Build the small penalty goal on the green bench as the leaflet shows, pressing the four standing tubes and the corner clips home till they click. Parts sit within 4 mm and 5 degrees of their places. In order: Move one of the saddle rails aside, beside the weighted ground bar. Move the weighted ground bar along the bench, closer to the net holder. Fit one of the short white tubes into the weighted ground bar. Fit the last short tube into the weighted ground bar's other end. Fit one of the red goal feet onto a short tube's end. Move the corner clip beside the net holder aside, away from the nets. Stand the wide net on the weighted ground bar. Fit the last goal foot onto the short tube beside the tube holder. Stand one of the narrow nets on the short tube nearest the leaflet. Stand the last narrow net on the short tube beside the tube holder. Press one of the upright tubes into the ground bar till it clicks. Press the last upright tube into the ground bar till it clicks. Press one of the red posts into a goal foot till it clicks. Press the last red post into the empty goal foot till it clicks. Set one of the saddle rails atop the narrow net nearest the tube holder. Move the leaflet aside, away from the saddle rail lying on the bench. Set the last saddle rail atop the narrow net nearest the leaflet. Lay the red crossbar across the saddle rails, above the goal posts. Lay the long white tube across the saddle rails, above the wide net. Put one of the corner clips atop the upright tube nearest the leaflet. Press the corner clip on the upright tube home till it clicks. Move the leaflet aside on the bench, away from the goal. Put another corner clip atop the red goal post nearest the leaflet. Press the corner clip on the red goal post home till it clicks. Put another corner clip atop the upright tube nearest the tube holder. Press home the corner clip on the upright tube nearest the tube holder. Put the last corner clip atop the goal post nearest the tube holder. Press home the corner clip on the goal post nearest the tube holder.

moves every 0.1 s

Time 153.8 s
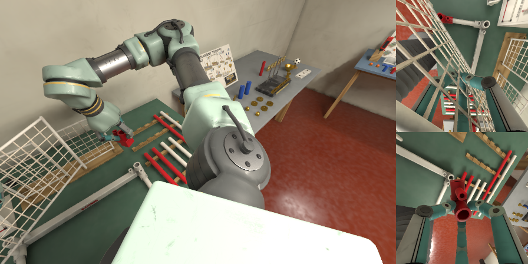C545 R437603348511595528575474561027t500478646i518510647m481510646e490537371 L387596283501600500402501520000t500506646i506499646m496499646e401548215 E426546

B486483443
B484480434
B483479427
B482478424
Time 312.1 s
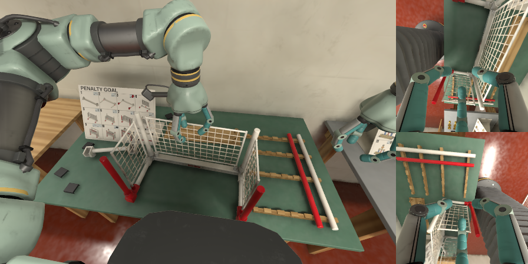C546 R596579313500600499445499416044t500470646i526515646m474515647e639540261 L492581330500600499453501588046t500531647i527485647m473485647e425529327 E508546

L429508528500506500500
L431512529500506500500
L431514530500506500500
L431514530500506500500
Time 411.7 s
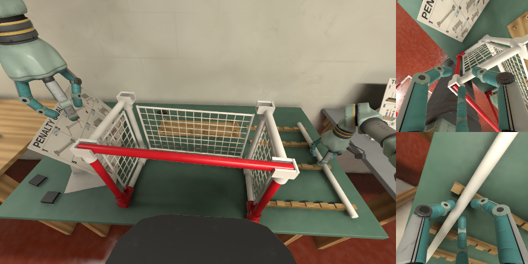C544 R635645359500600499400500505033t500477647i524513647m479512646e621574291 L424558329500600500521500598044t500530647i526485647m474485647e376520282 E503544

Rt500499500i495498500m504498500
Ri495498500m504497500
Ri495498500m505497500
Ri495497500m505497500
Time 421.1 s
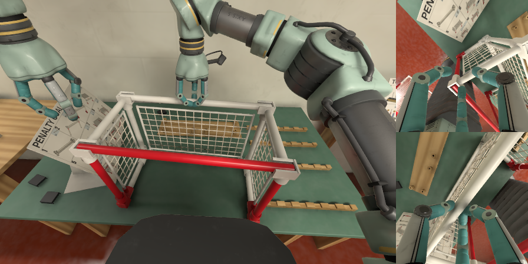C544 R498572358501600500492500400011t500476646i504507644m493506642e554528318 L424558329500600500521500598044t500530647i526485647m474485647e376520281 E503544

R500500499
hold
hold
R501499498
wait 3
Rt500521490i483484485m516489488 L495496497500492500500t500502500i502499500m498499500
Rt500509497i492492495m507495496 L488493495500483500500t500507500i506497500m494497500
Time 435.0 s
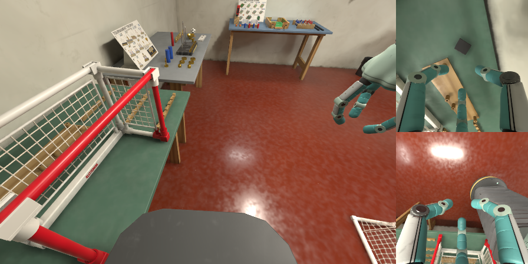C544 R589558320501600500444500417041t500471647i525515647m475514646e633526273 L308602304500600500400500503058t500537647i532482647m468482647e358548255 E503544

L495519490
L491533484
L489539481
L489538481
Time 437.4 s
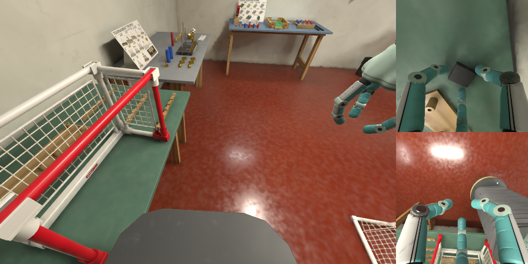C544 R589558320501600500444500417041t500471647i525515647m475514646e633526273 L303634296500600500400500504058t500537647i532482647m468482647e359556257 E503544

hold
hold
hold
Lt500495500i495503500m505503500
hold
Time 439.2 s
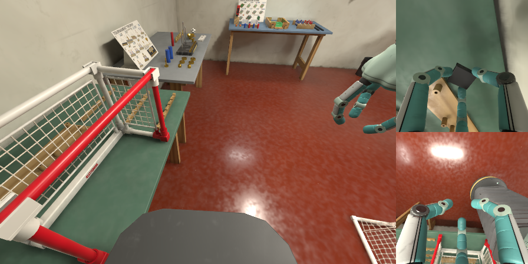C544 R589558320501600500444500417041t500471647i525515647m475514646e633526273 L304621298500600500400500504043t500530646i525486646m475485646e358554253 E503544

L513444514
L515443517
L517443520
L519442522
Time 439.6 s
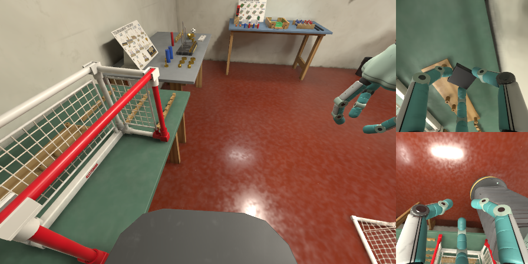C544 R589558320501600500444500417041t500471647i525515647m475514646e633526273 L309602305500600500400500504043t500530646i525486646m475485646e358550253 E503544

L521443522
L524444521
L527445519
L532447518m515510493
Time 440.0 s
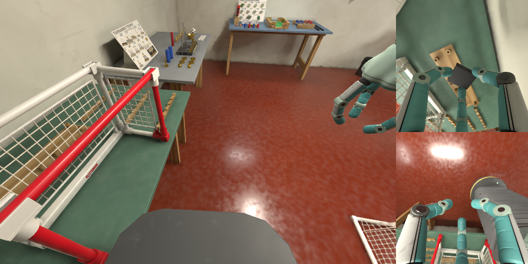C544 R589558320501600500444500417041t500471647i525515647m475514646e633526273 L317582312500600500400500504043t500530646i525486646m475485646e359542258 E503544

L536449516
L539451515
L540451514
L542453513
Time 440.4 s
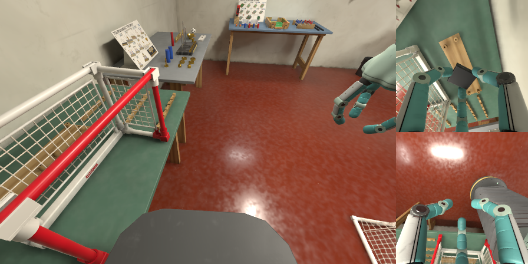C544 R589558320501600500444500417041t500471647i525515647m475514646e633526273 L330565318499600500400499504043t500531646i525486646m475485646e361534261 E503544

L545455513e510470507
L548459512e511469505
L551463511
L555469510
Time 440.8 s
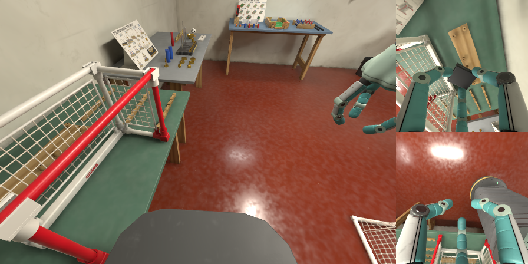C544 R588558320501600500444500417041t500471647i525515647m475514646e632526273 L347552323499600500400499504043t500531646i525486646m475485646e365524262 E503544

L556475510
L551481508
L542486506
L527491503
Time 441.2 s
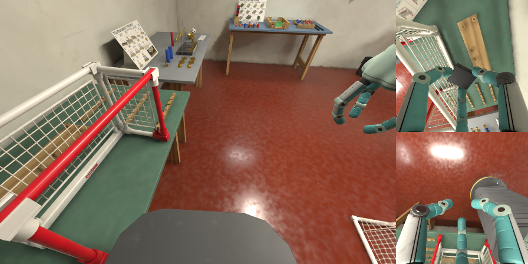C544 R588558320501600500444500417041t500471647i525515647m475514646e632526273 L364546326499600500400499504043t500530646i525486646m475485646e367519264 E503544

Lt500487495i486509494m514511493
hold
hold
hold
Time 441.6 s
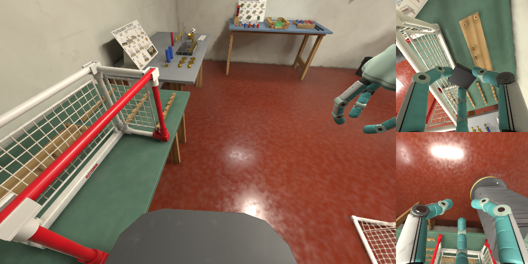C544 R588558320501600500444500417041t500471647i525515647m475514646e632526273 L366545327500600500400500504043t500531646i525486646m474486646e367519264 E503544

hold
hold
L500499498
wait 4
R500496499e499497502 L500495499e502493501
R500490499e499491502 L500489499e502487501
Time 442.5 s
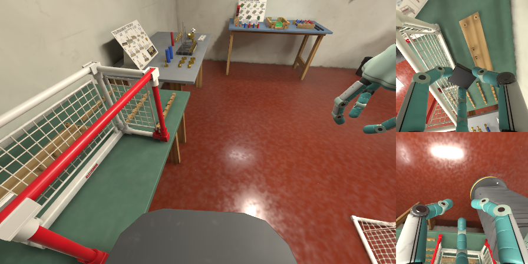C544 R588558320501600500444500417041t500471647i525515647m475514646e632526273 L365545327500600500400500504043t500531646i525486646m474486646e367519264 E503544

R500482499e499483502 L501481499e502480501
R501476499e499477501 L501475498e501476502
R501470499e498472501 L501469498e502471502
R501468499e498471501 L501467498e503470503
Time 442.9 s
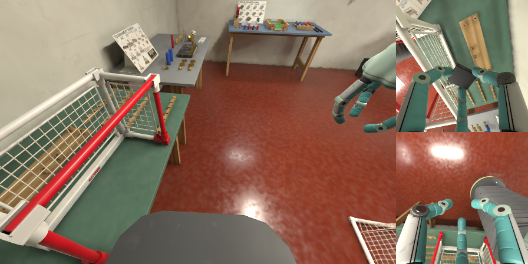C544 R588557320501600500444500417041t500471647i525515647m475514646e632524273 L365545327500600500400500504043t500531646i525486646m474486646e368516264 E503544

R501470498e498473502 L501469498e503471503
R501475498e499476501 L500474498e501475503
R501476499e499476502 L500475499e501476502
R500475499e499476502 L500475499e501476503
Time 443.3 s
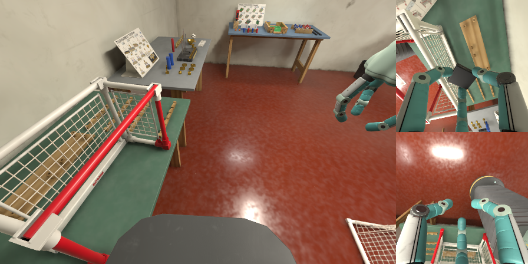C544 R588556320501600500444500417041t500471647i525515647m475514646e632525272 L365543327500600500400500504043t500531646i525486646m474486646e368516264 E503544

R500475499e499476502 L501475499e501476503
R500475498e499476502 L501475498e501476502
R501475498e499476501 L501474498e501476502
R501477499e500477502 L501476498e500477502
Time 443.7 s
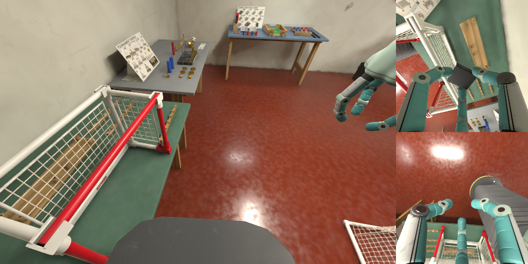C544 R588556320501600500444500417041t500471647i525515647m475514646e632525272 L365543327500600500400500504043t500531646i525486646m474486646e368516264 E503544

R501475499e500476502 L501474499e501476503
R501475499e500476502 L501475499e500476503
R501473499e499474502 L500473499e501474503
R501475499e500476502 L500475498e500475502
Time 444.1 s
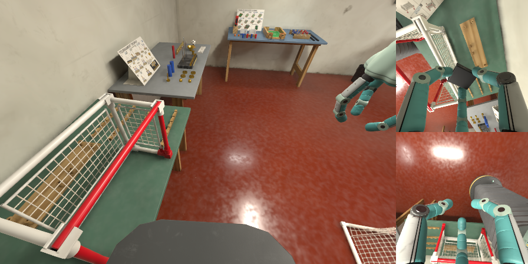C544 R588556320501600500444500417041t500471647i525515647m475514646e632525272 L365544327500600500400500504043t500531646i525486646m474486646e368517264 E503544

R500479498e501478502 L500479498e498479502
R500487498 L501486498
hold
R501499499
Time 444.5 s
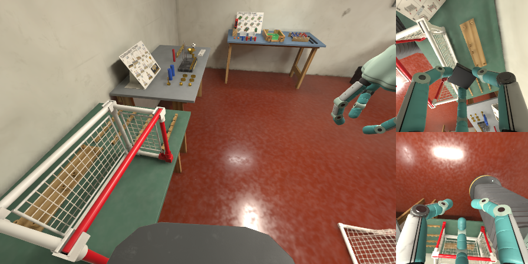C544 R588558320501600500444500417041t500471647i525515647m475514646e632526273 L365546327500600500400500504043t500531646i525486646m474486646e367519264 E503544

hold
hold
hold
hold
B500497500
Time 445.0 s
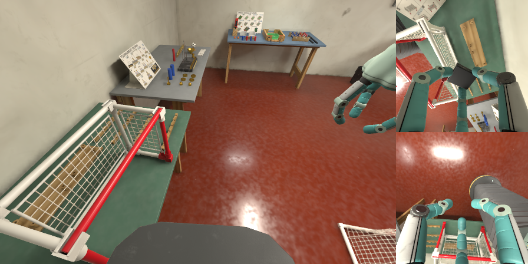C544 R588558320501600500444500417041t500471647i525515647m475514646e632526272 L365545327500600500400500504043t500531646i525486646m474486646e367518263 E503544

B498486500
B497472500
B496463500
B497467500
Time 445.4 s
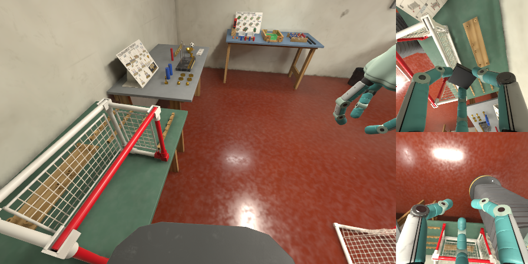C544 R590557320501600500444500417041t500471647i525515647m475514646e636526271 L367546326500600500400500504043t500531646i525486646m474486646e370518263 E503544

L506495498 B498480500
B497494506
B493502520
Lt500486495i487509495m514511494 B488505538
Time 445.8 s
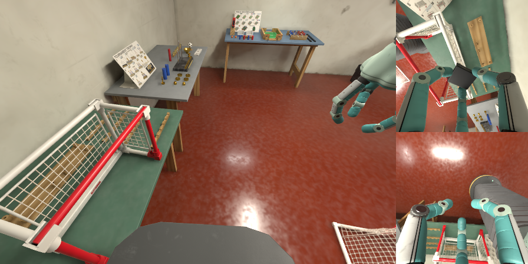C544 R587558320500600500444499417041t500471647i525515647m475514646e628526273 L364545327499600500400499504043t500531646i525486646m474486646e364518263 E503544

B483505553
B479505563
B477505568
B477504567
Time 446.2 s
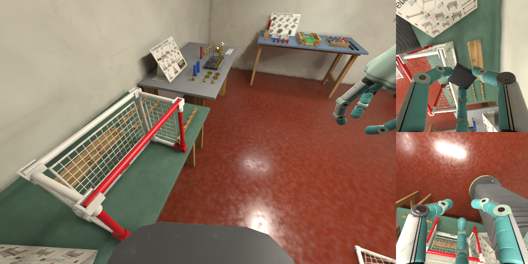C544 R589557319501600500444500417041t500471647i525515647m475514646e634526271 L366545326500600500400500504043t500531646i525486646m474486646e368518263 E503544

B480503561
B484503550
B490503534
B495502517
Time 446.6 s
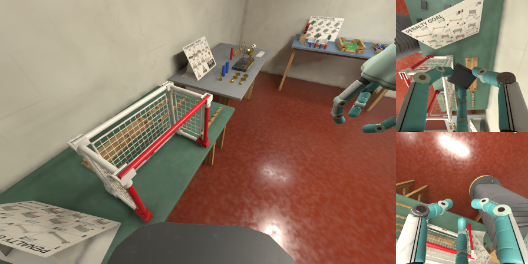C544 R588558321501600500444500417041t500471647i525515647m475514646e633526274 L365545327500600500400500504043t500531646i525486646m474486646e368518265 E503544

B497502512
B494505523
B489508540
B484510555
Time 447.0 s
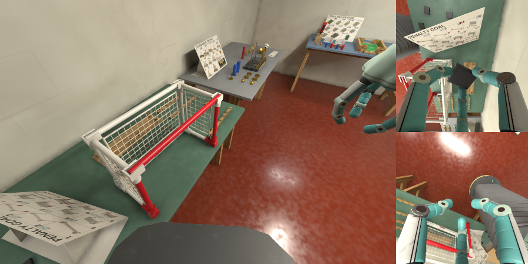C544 R588559320500600499444499417041t500471647i525515647m475514646e631526271 L365545326499600499400499504043t500531646i525486646m474486646e366518262 E503544

B481512564
B480513568
B481512565
B484511557
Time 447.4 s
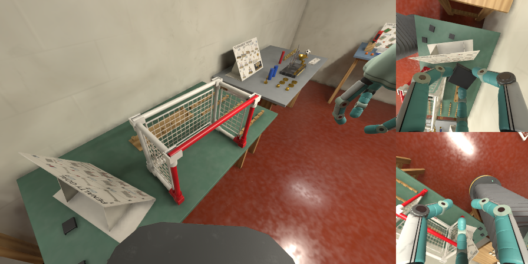C544 R589557320501600500444500417041t500471647i525515647m475514646e634526273 L365545326500600500400500504043t500531646i525486646m474486646e369518264 E503544

B488508544
B493505527
hold
hold
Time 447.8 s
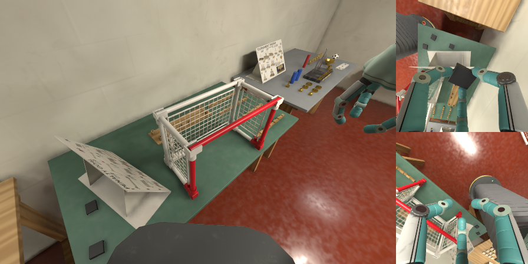C544 R589558321501600500443500418041t500471647i525515647m475514646e633526273 L366545327500600500400500504043t500531646i525486646m474486646e368518265 E503544

hold
Li487508495
hold
hold
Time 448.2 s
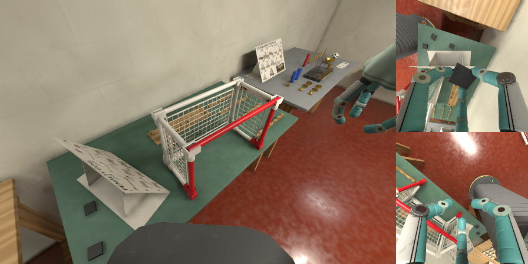C544 R588558320501600500444500417041t500471647i525515647m475514646e632526272 L365545327500600500400500504043t500531646i525486646m474486646e367518263 E503544

hold
hold
hold
hold
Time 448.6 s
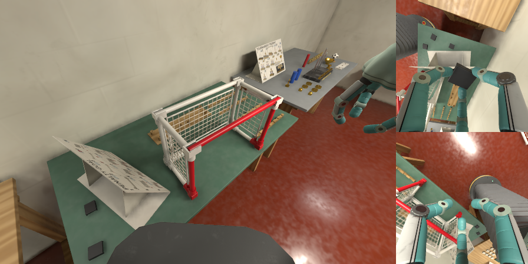C544 R588558320501600500444500417041t500471647i525515647m475514646e632526273 L365545327500600500400500504043t500531646i525486646m474486646e368518264 E503544

hold
hold
L510502503500504500500
L522507509500509500500
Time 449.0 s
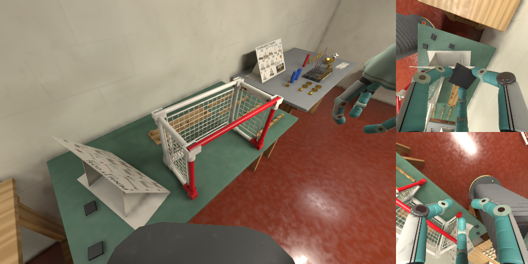C544 R588558320501600500444500417041t500471647i525515647m475514646e632526272 L365545327500600500400500504043t500531646i525486646m474486646e368518264 E503544

L539513518500516500500e505504518
L550517524500520500500
L558520528500523500500
L561522528501524500500
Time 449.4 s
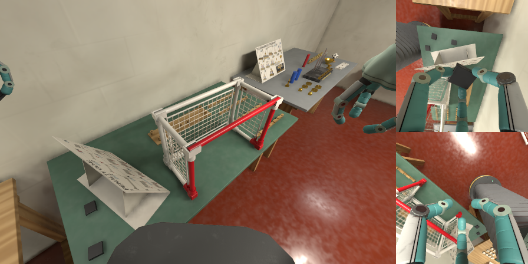C544 R588558320501600500444500417041t500471647i525515647m475514646e632526273 L381551335499600499404500526043t500531646i525486646m474486646e370520271 E503544

L562522529501525499500
L562522529501526499500
L562522529500526499500i488508496m514512494
L562522529500526499500
